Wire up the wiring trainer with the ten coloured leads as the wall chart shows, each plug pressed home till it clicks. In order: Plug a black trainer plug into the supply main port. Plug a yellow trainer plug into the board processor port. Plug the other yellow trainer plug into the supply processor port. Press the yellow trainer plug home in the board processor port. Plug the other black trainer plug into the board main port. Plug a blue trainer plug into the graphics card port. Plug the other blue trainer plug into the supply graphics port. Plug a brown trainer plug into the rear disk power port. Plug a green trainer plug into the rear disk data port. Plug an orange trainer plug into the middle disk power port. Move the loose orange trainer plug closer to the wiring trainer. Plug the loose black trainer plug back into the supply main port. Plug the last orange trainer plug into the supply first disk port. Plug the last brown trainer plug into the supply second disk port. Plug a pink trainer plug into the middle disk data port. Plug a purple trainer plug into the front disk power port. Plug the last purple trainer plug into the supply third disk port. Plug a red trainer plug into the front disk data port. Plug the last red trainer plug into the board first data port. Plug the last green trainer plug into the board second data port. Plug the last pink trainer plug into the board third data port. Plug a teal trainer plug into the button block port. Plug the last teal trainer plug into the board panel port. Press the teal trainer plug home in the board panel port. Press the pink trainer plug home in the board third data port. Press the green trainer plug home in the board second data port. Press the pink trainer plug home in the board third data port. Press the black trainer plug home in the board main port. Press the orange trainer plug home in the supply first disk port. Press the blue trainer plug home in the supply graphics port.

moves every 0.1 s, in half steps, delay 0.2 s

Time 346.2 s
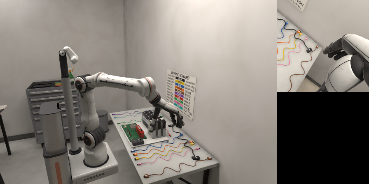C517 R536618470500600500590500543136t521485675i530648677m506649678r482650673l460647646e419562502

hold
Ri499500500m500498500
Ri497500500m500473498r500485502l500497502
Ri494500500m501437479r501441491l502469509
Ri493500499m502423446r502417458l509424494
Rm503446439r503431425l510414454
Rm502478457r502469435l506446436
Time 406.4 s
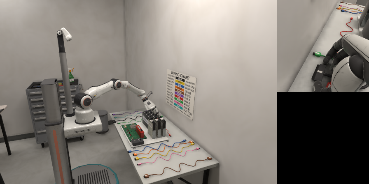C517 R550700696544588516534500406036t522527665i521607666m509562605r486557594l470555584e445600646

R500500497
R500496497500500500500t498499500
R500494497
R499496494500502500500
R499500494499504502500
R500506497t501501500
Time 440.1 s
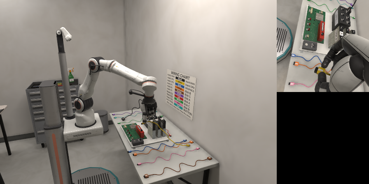C517 R510631513496595469510531595003t524549655i525584657m509563592r486560582l469558574e428540548

R527404524498526468500r500501499l501501499
R529404525501526467500t503516492i503485492
R529406528502526466500m500500499
R532408531503526467500t502517491i502484491
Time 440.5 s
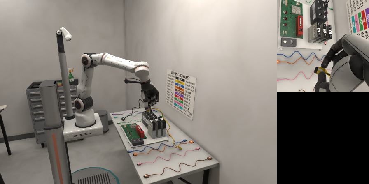C517 R517611517511593466534528590003t524549655i526584657m509563591r486560581l469559574e415533555

R529412534506526467500
R531414535507526465500
R530416536510526465500t503518491m500501499r500501498l500500499
R532416540515526466500
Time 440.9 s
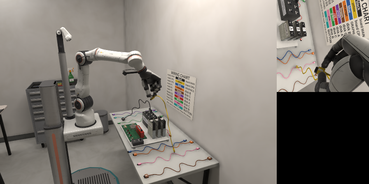C517 R525591524527590466557514581003t524549655i525584657m509563590r486561581l469559573e403530562

R530420542516526467500
R531424545519524467500
R528428548522524466500
R524438547524520470500
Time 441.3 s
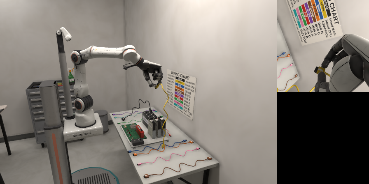C517 R533573533541586469573490568004t524549655i525584657m509564589r486561579l469559572e393529568

R521448545523518475500
R519458538520514478500
R514470531516510482500
R510478523513508487500
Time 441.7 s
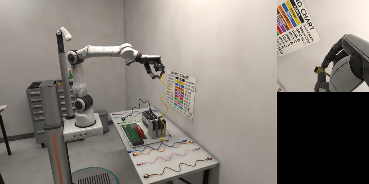C517 R539560543553581476578465552004t524549655i525584657m509564589r486561579l469559572e385529571

R505486517509506492500
R501492508504502495500
Rt502516492i503486493
Rt501512494i502490495m500500499
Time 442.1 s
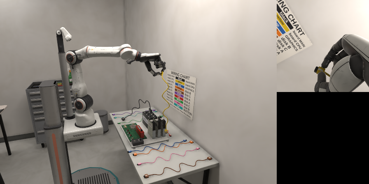C517 R541556548558579480577454544004t524549655i525584657m509564589r486561579l469559572e382529571

Rt501509496i502493497
R500500500
hold
R500500500
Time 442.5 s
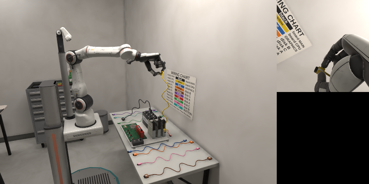C517 R541556548559578480577454544004t524549655i526584657m509564588r486561579l469559572e381529571

R500500500
hold
hold
hold
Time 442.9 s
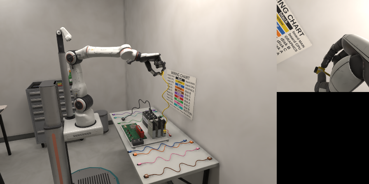C517 R541556548559578480577454544004t524549655i526584657m509564588r486561579l469559572e381529571

hold
hold
hold
hold
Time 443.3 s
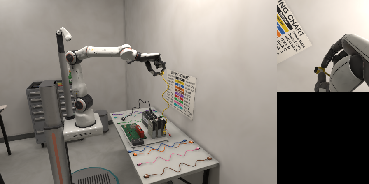C517 R541556548559578480577454544004t524549655i526584657m509564588r486561579l469559572e381529571

hold
hold
hold
hold
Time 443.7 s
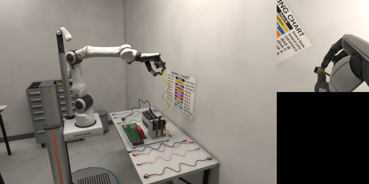C517 R541556548559578480577454544004t524549655i526584657m509564588r486561579l469559572e381529571

hold
hold
B498503500
B494510500
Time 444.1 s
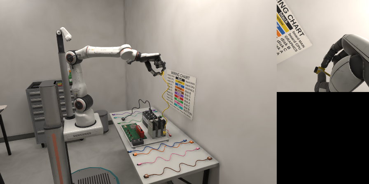C517 R541556548559578480577454544004t524549655i526584657m509564588r486561579l469559572e381529571

R498498503 B487520500
B481530500
B475539500
Ri500493497 B471546500
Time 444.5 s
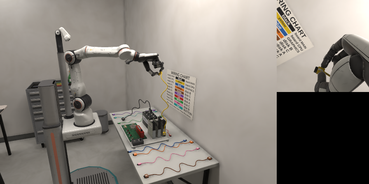C517 R536556552558579480577454544004t524549655i526584657m509564588r486561579l469559572e378529574

B468550500
B466553500
B465555499
B465555499
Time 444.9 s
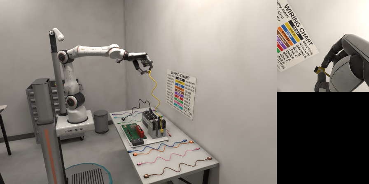C517 R517556567559579480577454544004t524549655i525584657m509564588r486561579l469559572e360529588

B466553500
B469548500
B473542500
B478534500
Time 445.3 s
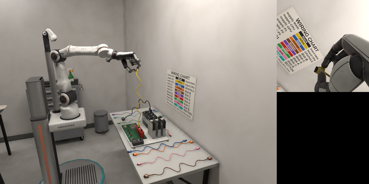C517 R495556584559578479577454544004t524549655i525584657m509564588r486561579l469559572e338529605

B483526500
B490516500
hold
hold
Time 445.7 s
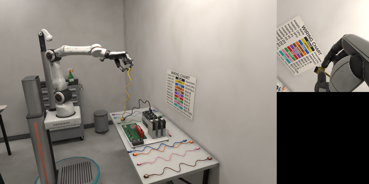C517 R481556594559578479577454544004t524549655i525584657m509564588r486561579l469559572e323529616

hold
hold
hold
hold
